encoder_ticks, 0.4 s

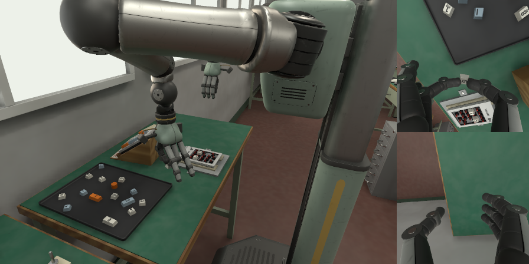R joints 125 65 -124 126 -80 10 59, 414 -333 172, -1 0 -100, 1 100 0, 72, tips 0 -45 145, 23 44 147, 0 44 147, -23 44 147. L joints 100 40 -116 128 -72 -3 -33, 371 191 66, -7 5 -100, 88 -47 -8, 8, tips 0 16 129, 23 -86 141, 0 -10 131, -23 -88 140. Torso joints 708. Base. Camera 51 759 479, 33 -85 -41, -93 -38 3
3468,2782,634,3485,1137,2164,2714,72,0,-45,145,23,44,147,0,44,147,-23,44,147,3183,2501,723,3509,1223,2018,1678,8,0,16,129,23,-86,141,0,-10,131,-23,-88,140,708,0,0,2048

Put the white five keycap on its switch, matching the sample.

3466,2783,633,3485,1139,2161,2714,72,0,-45,145,23,44,147,0,45,146,-23,45,148,3175,2296,755,3512,1259,2036,2085,0,0,10,127,23,-78,145,0,-3,127,-23,-82,143,709,0,0,2048
